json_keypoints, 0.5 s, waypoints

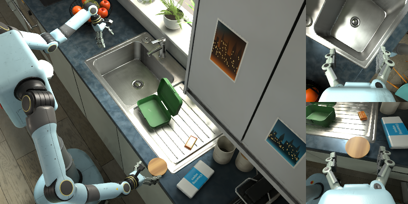R 348 -542 68, 83 20 -52, 22 -98 -1, 104. L 593 282 183, 17 -34 -93, -86 -51 2, 104. Camera -44 -1115 1620, 34 48 -81, 82 -57 0
{"right": {"points": [248.1, -565.6, 130.9, 333.8, -481.7, 68.9, 361.3, -602.6, 67.2]}, "left": {"points": [572.7, 322.6, 294.6, 539.9, 250.9, 184.9, 646.8, 313.7, 182.0]}}

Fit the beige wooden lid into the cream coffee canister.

{"right": {"points": [305.8, -560.1, 78.1, 384.4, -471.4, 13.3, 426.8, -587.4, 24.7]}, "left": {"points": [572.7, 322.5, 294.5, 539.9, 250.8, 184.9, 646.8, 313.6, 182.0]}}
